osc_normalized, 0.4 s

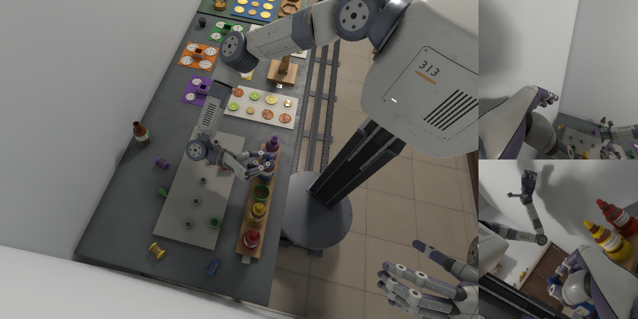R 304 -228 134, -85 52 4, 52 85 2, 3, tips 18 33 124, 17 57 126, 6 45 63, -10 43 56, -22 41 51. L 424 113 414, -9 -85 -52, -85 34 -41, 96, tips 15 11 123, 21 -104 125, 4 -104 125, -13 -105 122, -28 -103 103. Base. Camera 662 -72 860, -37 -27 -89, -67 74 5

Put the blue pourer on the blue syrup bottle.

[0.003, 0.001, -0.082, 0.000, 0.000, 0.000, 1.00, 0.013, 0.074, -0.049, 0.019, -0.076, -0.064, 0.000, 0.000, 0.000, 0.000, 0.000, 0.000, 0.000, 0.000, 0.000, 0.000, 0.000, 0.000, 0.000, 0.000, 0.000, -1.00, 0.000, 0.000, 0.000, 0.000, 0.000, 0.000, 0.000, 0.000, 0.000, 0.000, 0.000, 0.000, 0.000, 0.000, 0.000, 0.000, 0.000, 0.000]
